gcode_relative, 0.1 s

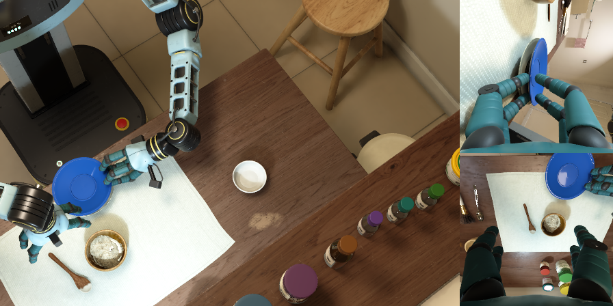R 555 -217 226, 0 0 -100, 0 100 0, 112, tips 19 -66 131, 19 66 131, -19 66 131, -19 -66 131. L 446 -48 48, -23 -88 -42, -11 -41 91, 7, tips 18 5 128, 19 -18 129, -19 -17 129, -19 6 128. Camera 996 -143 1678, -25 22 -94, 58 81 4

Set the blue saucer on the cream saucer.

T2 G91 G1 X1.9 Y7.4 Z0.4 A0.0 B0.0 C0.0 S21.6
T2 M100 (thumb) 0.0 3.0 1.0
T2 M100 (index) 0.0 -3.3 1.0
T2 M100 (middle) 0.0 -3.3 1.0
T2 M100 (ring) 0.0 2.1 1.0
